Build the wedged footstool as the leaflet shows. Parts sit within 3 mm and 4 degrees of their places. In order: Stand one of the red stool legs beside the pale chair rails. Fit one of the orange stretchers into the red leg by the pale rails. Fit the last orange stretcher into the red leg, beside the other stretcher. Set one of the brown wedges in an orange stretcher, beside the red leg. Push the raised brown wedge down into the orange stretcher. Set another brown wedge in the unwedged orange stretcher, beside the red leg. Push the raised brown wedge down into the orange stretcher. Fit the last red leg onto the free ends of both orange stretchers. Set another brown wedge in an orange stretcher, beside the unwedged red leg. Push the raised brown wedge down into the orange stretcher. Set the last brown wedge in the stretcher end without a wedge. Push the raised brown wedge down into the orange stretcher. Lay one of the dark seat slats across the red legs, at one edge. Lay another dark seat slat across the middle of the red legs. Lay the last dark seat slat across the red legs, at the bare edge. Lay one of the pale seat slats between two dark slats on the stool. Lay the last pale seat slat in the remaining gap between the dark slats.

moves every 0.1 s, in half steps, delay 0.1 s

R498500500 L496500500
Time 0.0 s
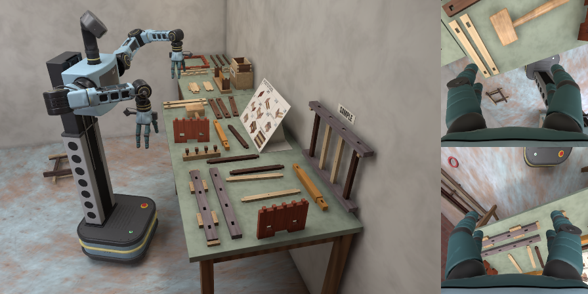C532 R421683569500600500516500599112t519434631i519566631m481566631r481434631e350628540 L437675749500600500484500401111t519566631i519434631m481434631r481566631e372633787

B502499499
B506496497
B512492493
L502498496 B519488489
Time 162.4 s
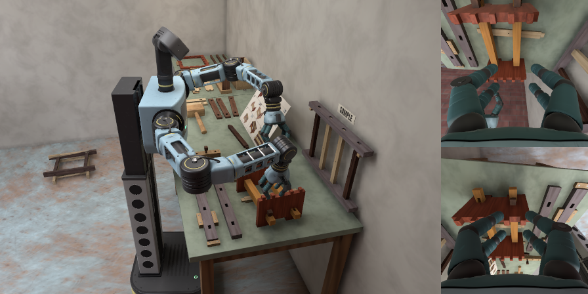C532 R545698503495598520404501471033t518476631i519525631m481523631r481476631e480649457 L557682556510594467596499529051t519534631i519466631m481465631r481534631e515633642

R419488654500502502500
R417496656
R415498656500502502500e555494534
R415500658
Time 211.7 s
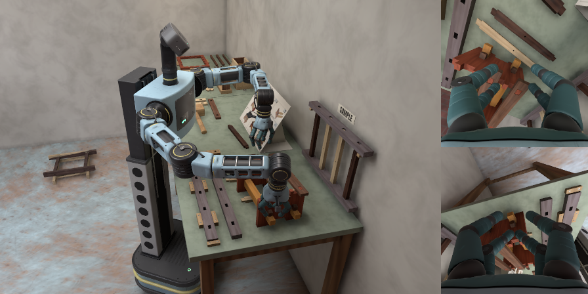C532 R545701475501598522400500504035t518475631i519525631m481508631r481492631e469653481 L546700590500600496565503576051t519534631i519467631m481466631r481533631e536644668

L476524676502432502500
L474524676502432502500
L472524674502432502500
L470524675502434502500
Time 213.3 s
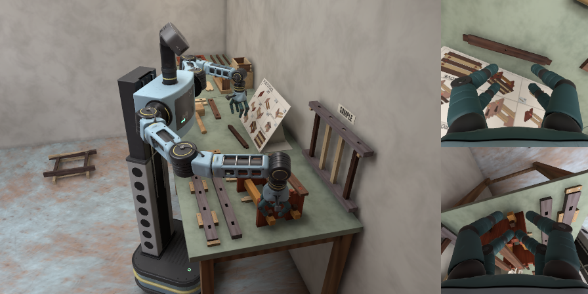C532 R545701475501598522400500504035t518475631i519525631m481508631r481492631e470652481 L523715698501600498433502574051t519534631i519467631m481466631r481533631e450652715

L436522669502436502500e424498471
L434522667502436500500e442502474
L432522667502436500500e456504479
L431522665502436502500e473508486
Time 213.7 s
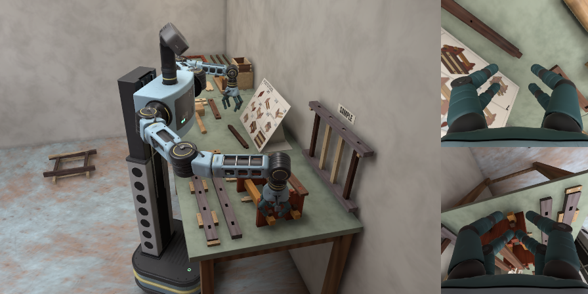C532 R545701475501598522400500504035t518475631i519525631m481508631r481492631e470652481 L515718721501600498414502551051t519534631i519467631m481466631r481533631e439652711

L429522665502436502500e487510493
L427522663502436502500e498510498
L425522664504438502500e508510503
L425522662504438502500e525512512
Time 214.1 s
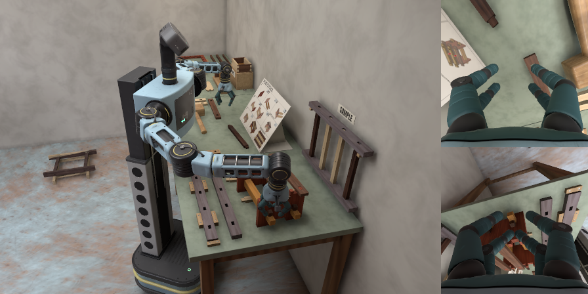C532 R545701475501598522400500504035t518475631i519525631m481508631r481492631e470652481 L505721746501600498402501520051t519534631i519467631m481466631r481533631e438654710

L425524660504438502500e537512517
L428530651502440502500e552518520
L439548629502450502500e557528518
L451566600504462502500
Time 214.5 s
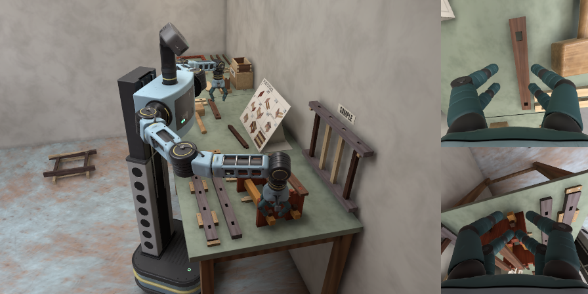C532 R545701475501598522400500504035t518475631i519525631m481508631r481492631e470652482 L495726769501600498401500489051t519534631i519467631m481466631r481533631e445657713

L468574562504476502500
L482568533
L491548515
hold
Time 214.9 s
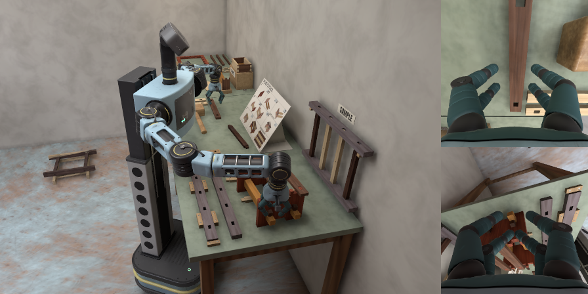C532 R545701476501598522400500504035t518475631i519525631m481508631r481492631e470652482 L491737777500600499402500479051t519534631i519467631m481466631r481533631e452662714

hold
hold
hold
hold
L494514498
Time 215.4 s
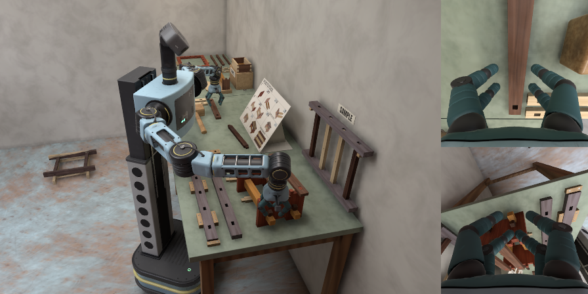C532 R545701476501598522400500504035t518475631i519525631m481508631r481492631e470652481 L491738777500600500402500479051t519534631i519467631m481466631r481533631e452662714

L492530499500502500500
L490544499
L490546499502504500500
L492534499
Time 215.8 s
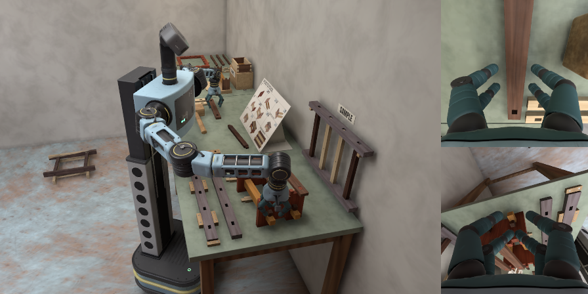C532 R545701476501598522400500504035t518475631i519525631m481508631r481492631e470652482 L490743777500600500402500479051t519534631i519467631m481466631r481533631e453665714

L494518498
hold
hold
hold
Lt500494500i500506500m500506500r500494500
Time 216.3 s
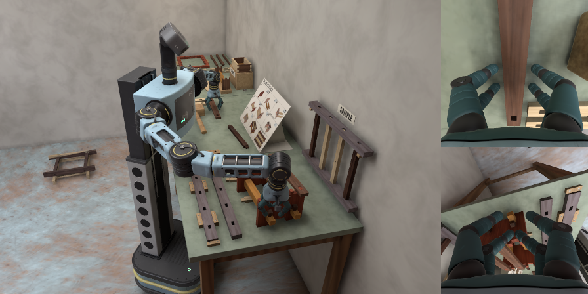C532 R545701475501598522400500504035t518475631i519525631m481508631r481492631e470652482 L489746777500600501402500480051t519534631i519467631m481466631r481533631e454666714

Lt500488500i500512500m500512500r500488500
Lt500488500i500512500
Lt500496499i500505499m500505499r500495499
Lt500487496i500520494m500520494r500481494
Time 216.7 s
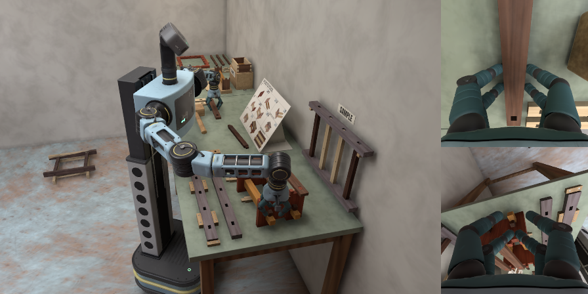C532 R545701476501598522400500504035t518475631i519525631m481508631r481492631e470652482 L489746777500600501402500480033t519524631i519475631m481475631r481524631e453666714

Lt500476489i500536482m500535483r500465483
L498494500t500470485i500543474m500543475r500458475
L498474498t500471486
L498448496i500543474r500459476
L503414486500504498500e462462497
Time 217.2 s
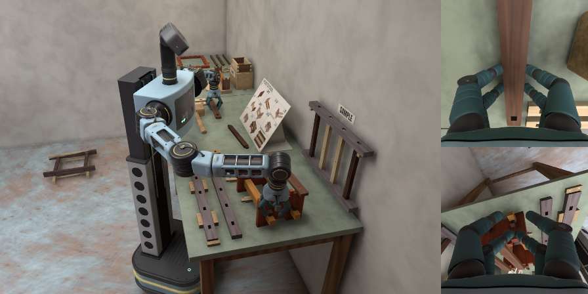C532 R545701476501598522400500504035t518475631i519525631m481508631r481492631e470652482 L490743777500600501402500480029t519522630i519477631m481477630r481522630e452664714

L512386469500510498500e452452495
L526378438498522500500e439450484
L540382407500532500500e437446482
L550394382500542500500e445452482
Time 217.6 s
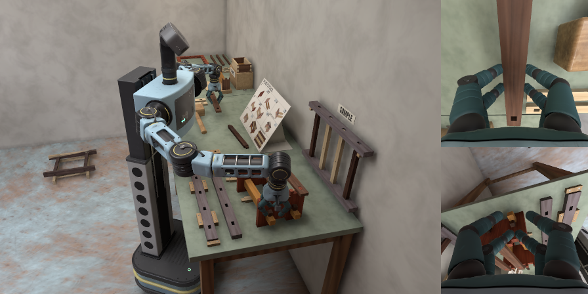C532 R545701476501598522400500504035t518475631i519525631m481508631r481492631e470653482 L493726770500600501401500489029t519522630i519477631m481477630r481522630e444657712

L555402370500546500500e453458481
L557406364498548500500e465464484
L558408362498548500500e475470490
Re498504500 L558410362498548500500e487474493
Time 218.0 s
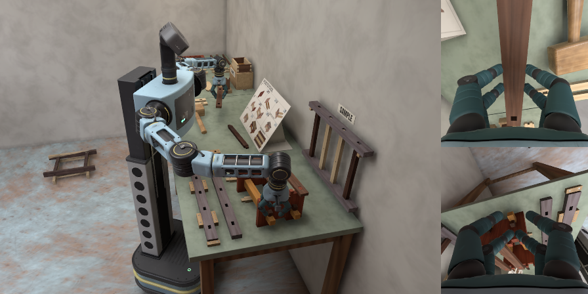C532 R545701475501598522400500504035t518475631i519525631m481508631r481492631e470652482 L501713753500600501401500510029t519522630i519477631m481477630r481522630e437650710

L558410360498548500500e498476498
L558412360498548500500e510480505
L558412362496548500500e525482512
L558412362496548500500e539486519
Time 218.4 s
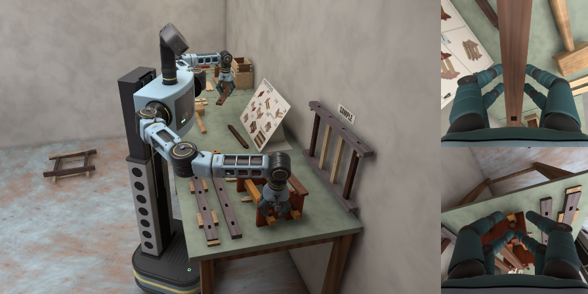C532 R545701475501598522400500504035t518475631i519525631m481508631r481492631e470653481 L510700731500600502406500535029t519522630i519477631m481477630r481522630e437647710

L558412362496548500500e552490524
L558410362498548500500e566480527
L558410362498548500500e576452525
L558412360498550500500e586432520
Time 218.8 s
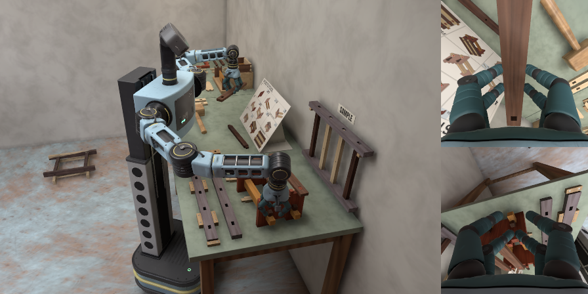C532 R545701475501598522400500504035t518475631i519525631m481508631r481492631e470653481 L520686711500600501418500557029t519522630i519477631m481477630r481522630e446643713

L558418356498552500500
L556426350496552500500
L551434346496554500500
L547444342496556500500t500473487
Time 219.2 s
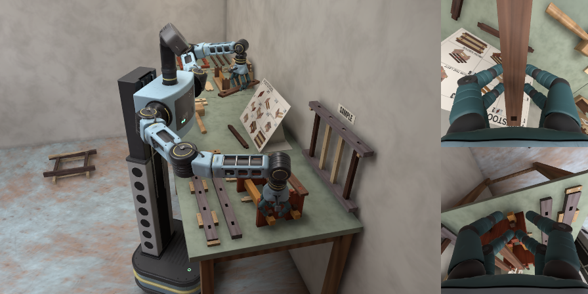C532 R545701475501598522400500504035t518475631i519525631m481508631r481492631e470653481 L529673689500600501436499577029t519522630i519477631m481477630r481522630e463636717

L541454345496554500500
L529468376496544498500
L516480415496530498500
L506488447498518498500
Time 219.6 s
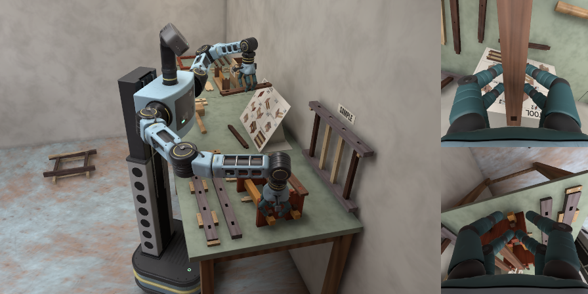C532 R545701475501598522400500504035t518475631i519525631m481508631r481492631e470653481 L536667667500600501458499591029t519522630i519477631m481477630r481522630e486641716

L503492464498514500500
L502494470498510500500
L504496472498510500500
L504496472500510500500
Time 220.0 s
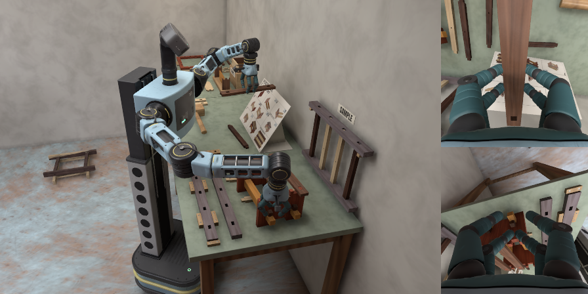C532 R545701475501598522400500504035t518475631i519525631m481508631r481492631e470653481 L537665660500600500466500594029t519522630i519477631m481477630r481522630e493643714

L504498472498510500500
L502496470498510500500
L502496472498510500500e537510483
L502494472500510498500e535506482
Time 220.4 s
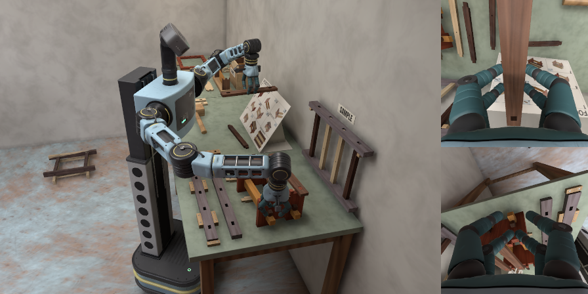C532 R545701475501598522400500504035t518475631i519525631m481508631r481492631e470653481 L538665656500600499470501596029t519522630i519477631m481477630r481522630e499646712

L504494470500512498500
L508496437500522500500
Re504500500 L513496395500538500500e582466446
L516496359500550500500e603452421
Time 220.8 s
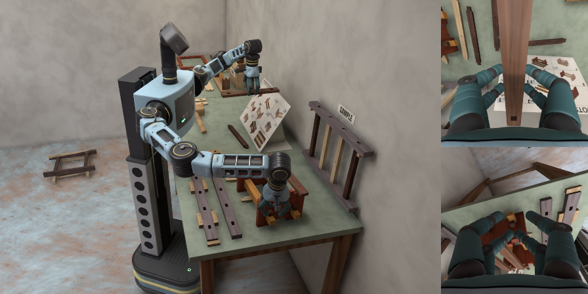C532 R545701475501598522400500504035t518475631i519525631m481508631r481492631e470652481 L539665650500600499478501598029t519522630i519477631m481477630r481522630e507646707

L517496336502558498500e605434402
L510496327502562498500e596420389
L506496325500562498500e582414380
L500496328498562498500e571422369
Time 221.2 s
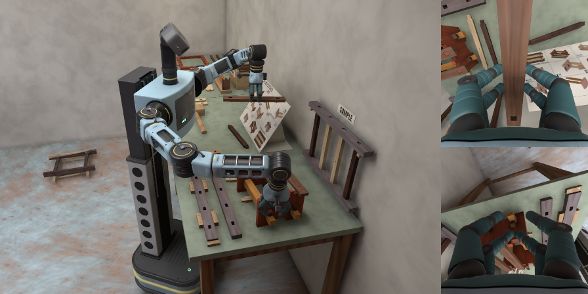C532 R545701475501598522400500504035t518475631i519525631m481508631r481492631e470652481 L542665622499600500513500599029t519522630i519477631m481477630r481522630e522635692

L496498328498562498500
L490498328498564498500
L486500327498564498500t500473488i500543473m500542474
L482502325496564500500
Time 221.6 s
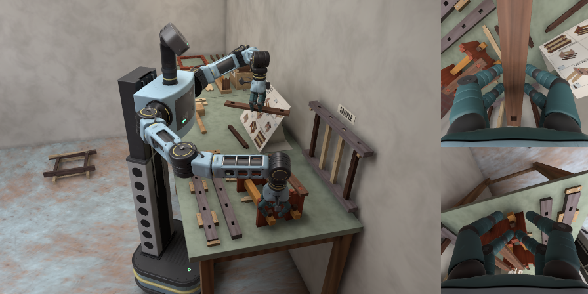C532 R545701475501598522400500504035t518475631i519525631m481508631r481492631e470652481 L541664599500600501541499591029t519522630i519477631m481477630r481522630e532626669

L478504325496564500500
L474512327496562500500
L472522330496562500500
L472540336496560500500
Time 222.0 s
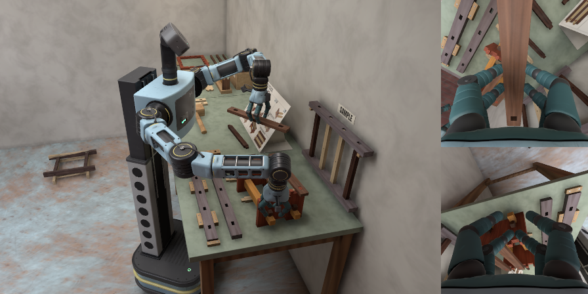C532 R545701475501598522400500504035t518475631i519525631m481508631r481492631e469652481 L538666569500600501571499570029t519522630i519477631m481477630r481522630e534625644

L473558342496558500500
L474584357496554500500
L473608376496548500500
L475626396496540500500
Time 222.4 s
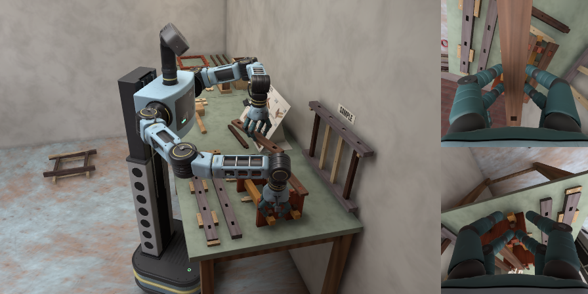C532 R545701475501598522400500504035t518475631i519525631m481508631r481492631e469652481 L535675548499600501587500549029t519522630i519477631m481477630r481522630e530630621

L478632413496534498500
L483624435496524498500
L487610457496518500500
L490588475496510500500
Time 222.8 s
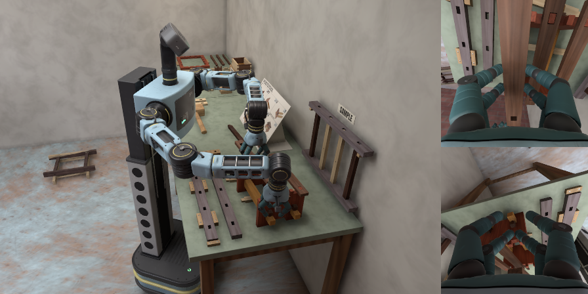C532 R545701475501598522400500504035t518475631i519525631m481508631r481492631e469652481 L533694534500600501594500533029t519522630i519477631m481477630r481522630e526640610

L493570488
L496546496
L498526502
hold
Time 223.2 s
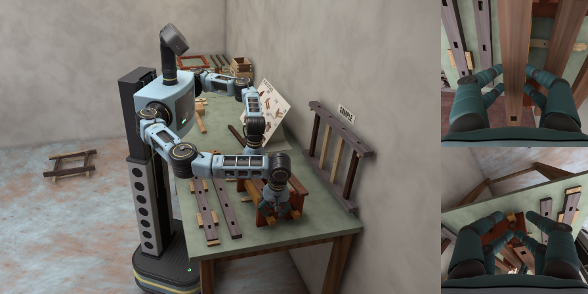C532 R545701475501598522400500504035t518475631i519525631m481508631r481492631e469652481 L532705532500600500595500530029t519522630i519477631m481477630r481522630e525645608

hold
hold
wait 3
L498498506
hold
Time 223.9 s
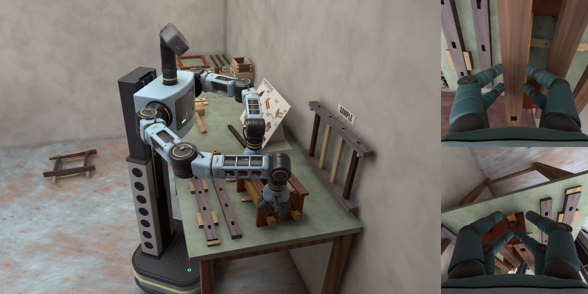C532 R545701475501598522400500504035t518475631i519525631m481508631r481492631e469652481 L532706532500600499595500530029t519522630i519477631m481477630r481522630e525645609

L498498506
Lt500474489
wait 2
L500502502500500502500
L500506502498502504500
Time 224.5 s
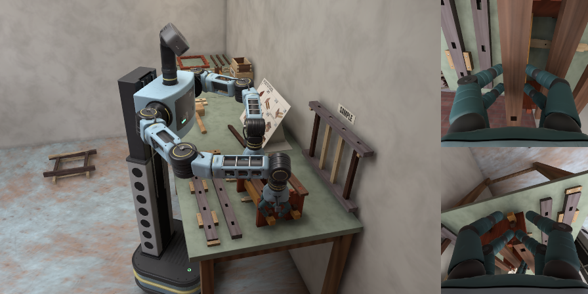C532 R545701475501598522400500504035t518475631i519525631m481508631r481492631e469652481 L532706532499600499595501530029t519522630i519477630m481477630r481522630e525645609

L500510502
L500510502
L500514502
L498516502
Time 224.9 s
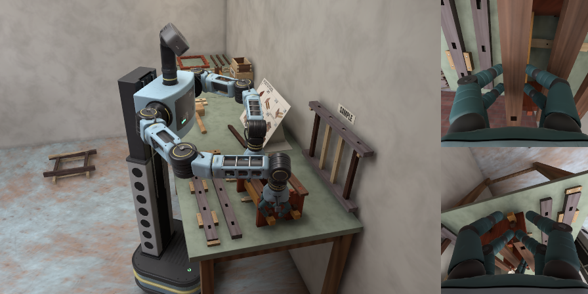C532 R545701475501598522400500504035t518475631i519525631m481508631r481492631e469652481 L532708532498600499596502529029t519522630i519477630m481477630r481522630e525646609

L498520502
L498522504
hold
L498508504
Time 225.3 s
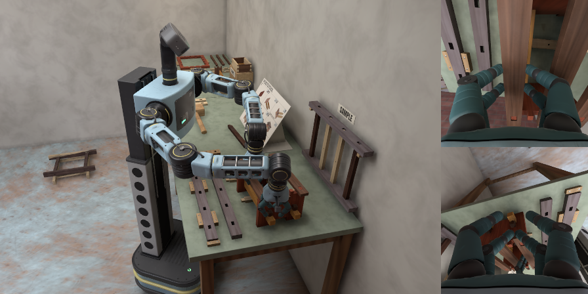C532 R545701475501598522400500504035t518475631i519525631m481508631r481492631e469652481 L532711532498600499596502530029t519522630i519477630m481477630r481522630e525648609

L498502504500500500500
hold
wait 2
R498478502 Lt500486496i500525490m500524490r500477491
R498456502 L498498504t500501500i500501500m500501500r500501500
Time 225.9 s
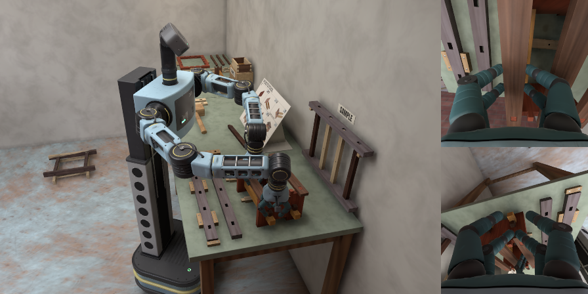C532 R545701475501598522400500504035t518475631i519525631m481508631r481492631e470652481 L532711532498600499595502530029t519522630i519477630m481477630r481522630e525648609

R498440504 Lt500502500i500498500m500498500r500502500
R498440504 L498492504t500504500i500496500m500496500r500504500
R498456504 L498478504t500510500i500490500m500490500r500510500
L498458504t500512500i500488500m500488500r500512500
